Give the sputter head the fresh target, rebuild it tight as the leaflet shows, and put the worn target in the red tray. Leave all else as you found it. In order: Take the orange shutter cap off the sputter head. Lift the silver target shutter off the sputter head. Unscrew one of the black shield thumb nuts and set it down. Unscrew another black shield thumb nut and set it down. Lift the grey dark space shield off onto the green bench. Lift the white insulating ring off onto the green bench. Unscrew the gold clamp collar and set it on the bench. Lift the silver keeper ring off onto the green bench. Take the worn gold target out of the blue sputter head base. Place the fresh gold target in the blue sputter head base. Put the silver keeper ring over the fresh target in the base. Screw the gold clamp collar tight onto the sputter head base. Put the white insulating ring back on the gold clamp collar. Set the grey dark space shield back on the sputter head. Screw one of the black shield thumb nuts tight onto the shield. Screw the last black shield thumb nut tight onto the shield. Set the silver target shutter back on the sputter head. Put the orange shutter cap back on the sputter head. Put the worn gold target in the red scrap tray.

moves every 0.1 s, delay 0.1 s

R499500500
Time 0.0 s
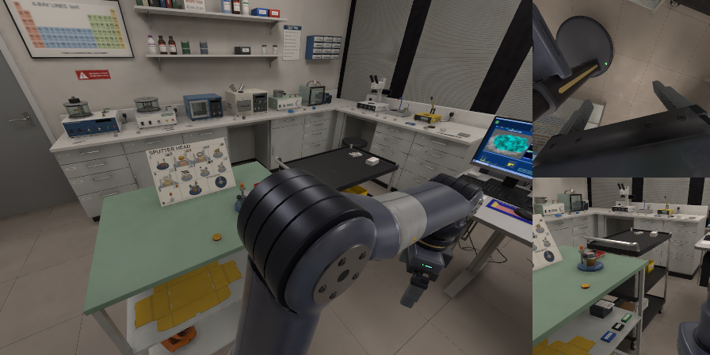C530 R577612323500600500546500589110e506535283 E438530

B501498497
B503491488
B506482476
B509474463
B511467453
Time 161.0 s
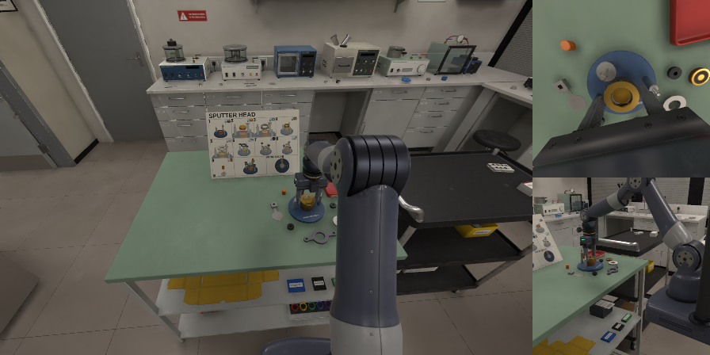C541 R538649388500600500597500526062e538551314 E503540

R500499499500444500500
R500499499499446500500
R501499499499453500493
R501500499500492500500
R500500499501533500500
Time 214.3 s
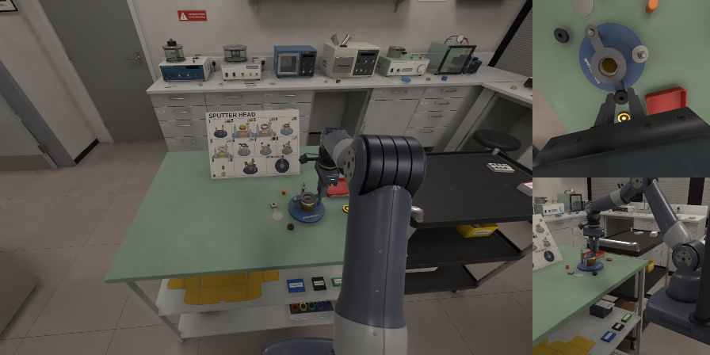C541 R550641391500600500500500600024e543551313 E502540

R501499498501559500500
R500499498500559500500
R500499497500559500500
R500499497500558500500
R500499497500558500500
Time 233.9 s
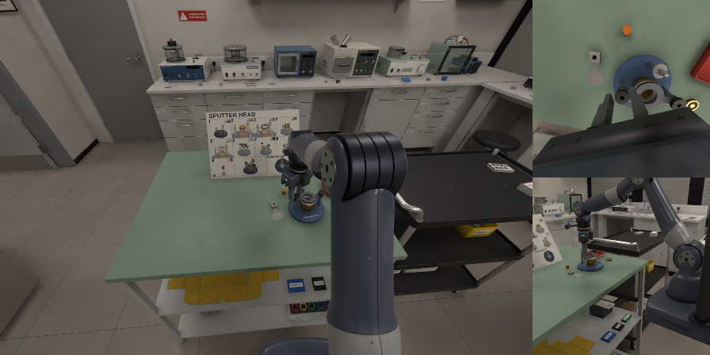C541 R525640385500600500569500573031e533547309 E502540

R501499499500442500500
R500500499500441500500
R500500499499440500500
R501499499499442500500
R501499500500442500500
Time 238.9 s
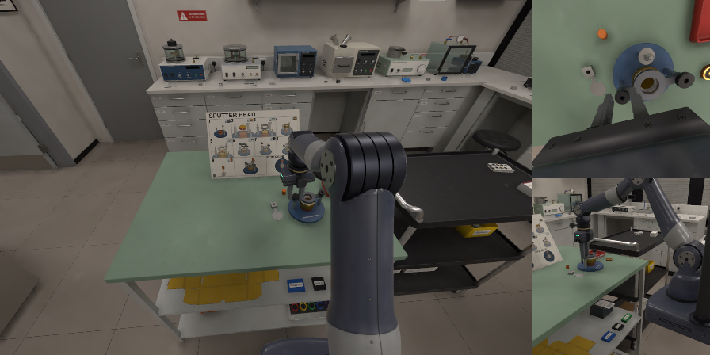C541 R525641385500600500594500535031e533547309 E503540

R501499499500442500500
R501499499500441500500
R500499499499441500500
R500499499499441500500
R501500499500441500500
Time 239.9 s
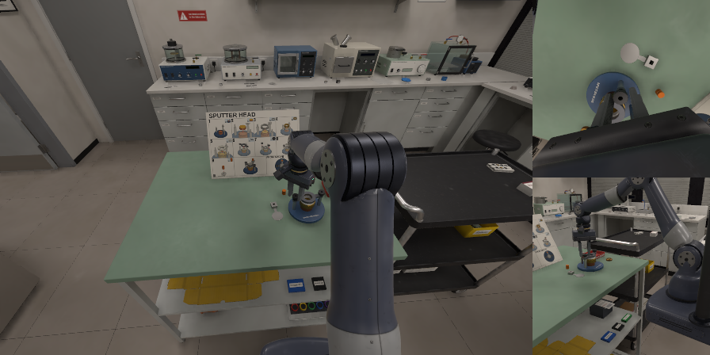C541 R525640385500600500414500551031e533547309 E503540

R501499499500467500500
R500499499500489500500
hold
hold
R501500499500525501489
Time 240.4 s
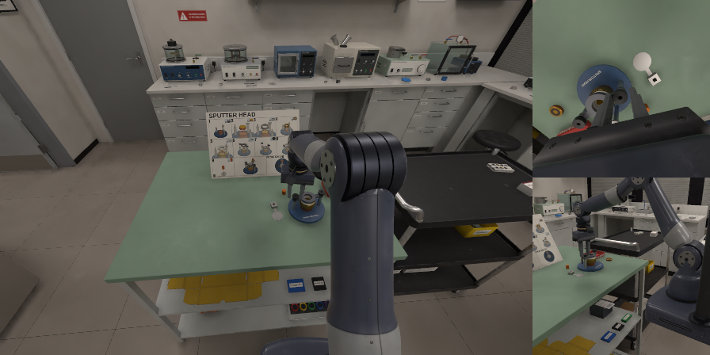C541 R525640385500600500401500512031e533547309 E503540

R501500499500550501500
R500499499500559500500
R499499499500560500500
R499499499501559500500
R499499499501559500500
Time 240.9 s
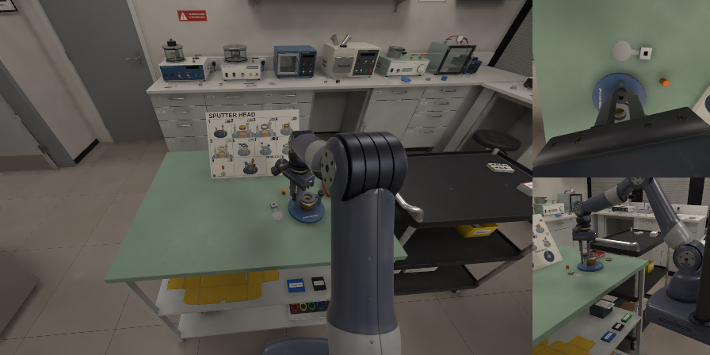C541 R525640385500600500450500587023e533547309 E503540

R499499499500559500500
R499499499500559500500
R499499499501559500500
R499499500501560501500
R499499500501560501500
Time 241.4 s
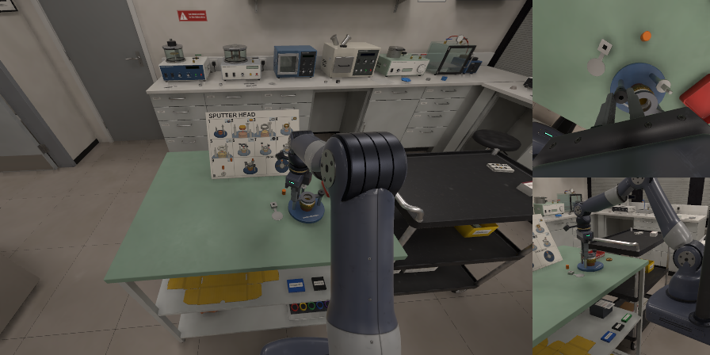C541 R525641385501600500556500583023e533547309 E503540

R499499500501559500500
R499499500501560500500
R499499500501560500500
R499499500501558500500
R499499500501559500500
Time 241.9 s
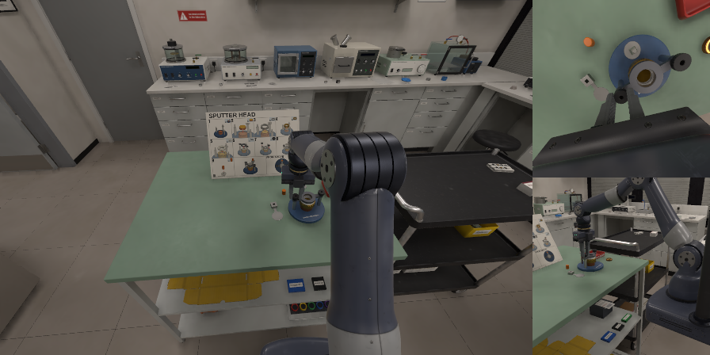C541 R525641385500600499599499484023e533547309 E503540

R499499500501559500500
R499499500501559500500
R499499500501560500500
R500499500501558500500
R500499500501558500500
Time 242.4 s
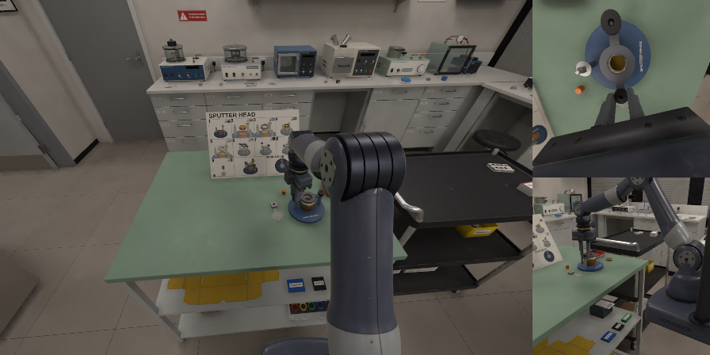C541 R525641385500600499529499404023e533547309 E503540

R500499499501560500500
R500499499502559500500
R500499499501558500500
R500499499501559500500
R500499499501552500510
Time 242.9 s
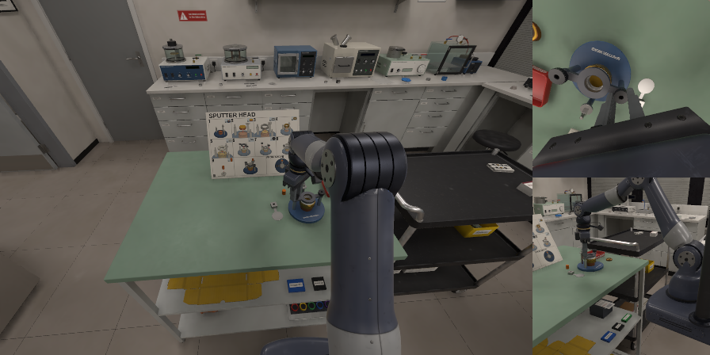C541 R525641385500600500427500432023e533547309 E503540

R499499499500510500508
R500499499500464500500
R501500499500444500500
R501499499500441500500
R500499499500442500500
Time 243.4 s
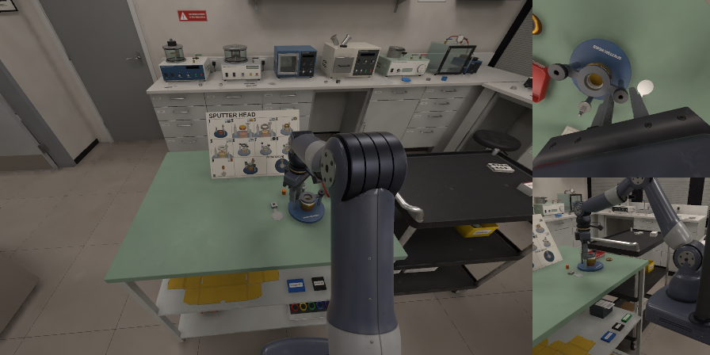C541 R525641385500600500449500414031e533547309 E503540

R500499499500441500500
R501500499500441500500
R501500499499442500500
R501499499499441500500
R500499499500441500500
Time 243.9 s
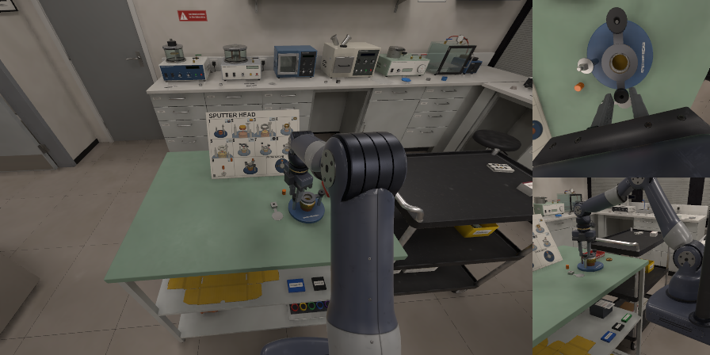C541 R525641385500600500555500416031e533547309 E502540

R501499499500441500500
R501499499500440500500
R501499499500442500500
R500499499499441500500
R500499499499440500500
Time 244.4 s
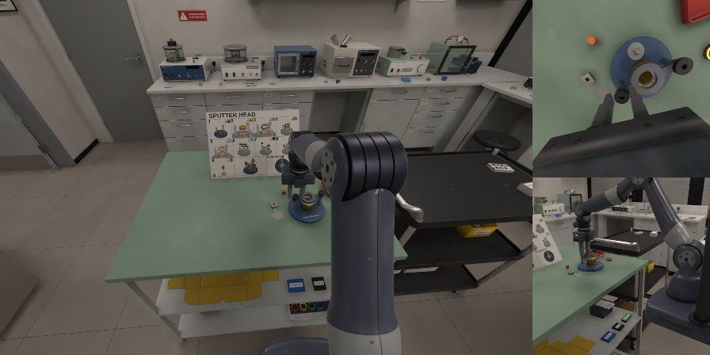C541 R525641385500600500599500513031e533547309 E503540

R500500499500441500500
R501500499500441500500
R501499499500442500500
R501499499500442500500
R501499499500440500500
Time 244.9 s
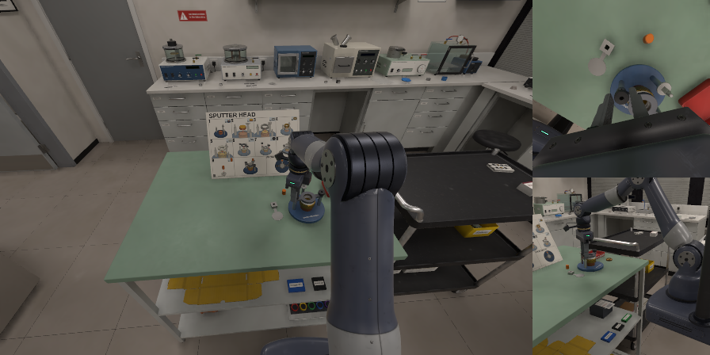C541 R525641385500600500531500595031e533547309 E503540

R500499499500441500500
R500499499500442500500
R500499499500441500500
R501499499500441500500
R501499499500441500500
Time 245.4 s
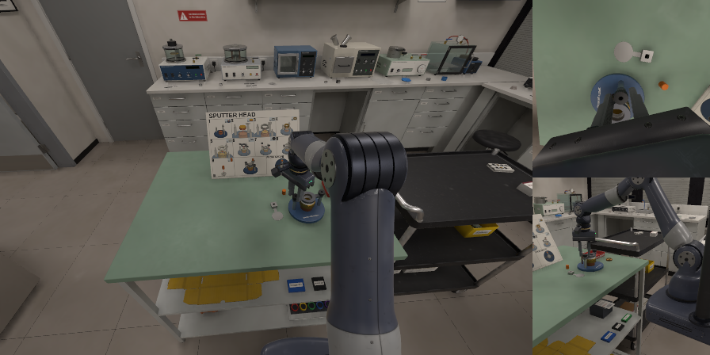C541 R525641385500600500428500570031e533547309 E503540

R501500499500449500489
R500500500500492500500
R500499500500536500500
R499499499500556500500
R500499499501559500500
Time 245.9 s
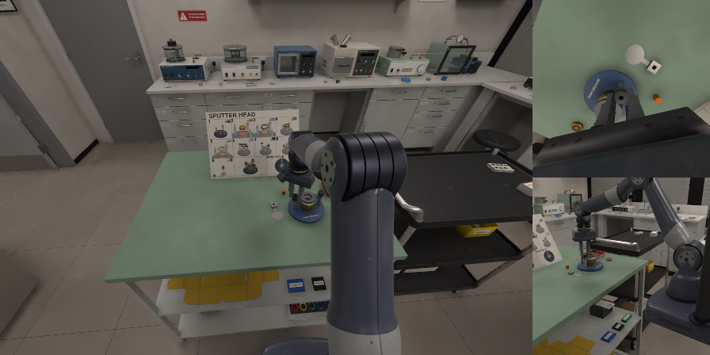C541 R525641385500600500417500556023e533547309 E503540

R500499499501560500500
R500499499500561500500
R499499499500559500500
R499499499501560500500
R499499499501560500500
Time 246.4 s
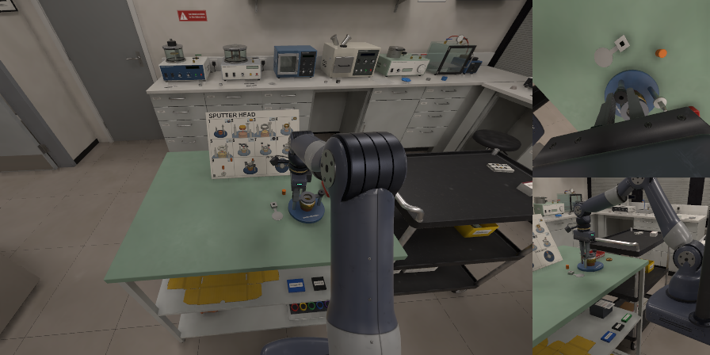C541 R525641385501600500515500599023e533547309 E503540

R499499499500559501500
R499499499501558501500
R499499499501560501500
R499499499500559501500
R499499499500559501500
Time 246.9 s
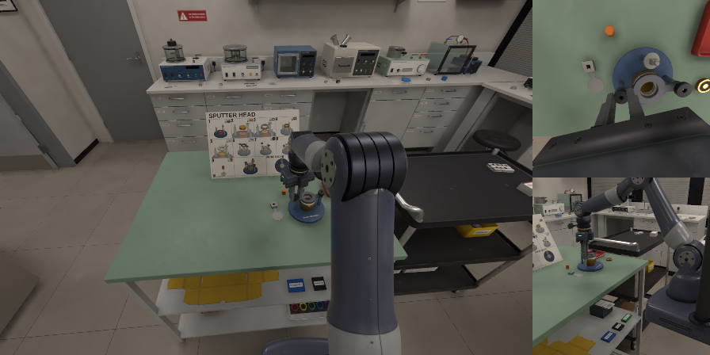C541 R525641385500600500596500529023e533547309 E503540

R499499499500559500500
R499499499501560500500
R499499499501559501500
R499499499501559501500
R499499499500559501500
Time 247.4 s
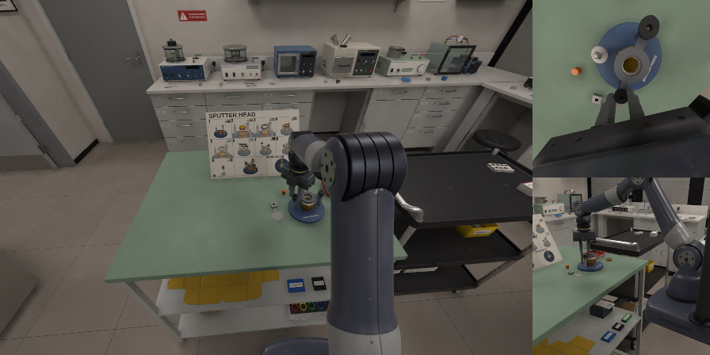C541 R525641385500600500568500427023e533547309 E503540

R499499499501560500500
R499499499501559500500
R499499499501559501500
R499499499501559501500
R499499499501559501500
